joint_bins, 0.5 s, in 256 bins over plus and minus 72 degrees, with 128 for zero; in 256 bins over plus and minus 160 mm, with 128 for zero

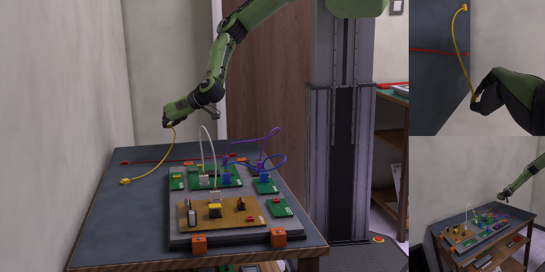R joints -28 54 72 -76 60, 111 -694 885, -72 -33 -61, 41 -91 0, 5, tips 16 34 124, 17 62 125, 7 45 63, -10 43 56. Torso joints 844. Base. Camera 1671 -613 1271, -96 3 -27, 4 100 -5

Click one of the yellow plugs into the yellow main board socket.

128 128 128 128 128 0 129 129 128 127 128 129 128 128 128 128 128 128 137 128 128 128
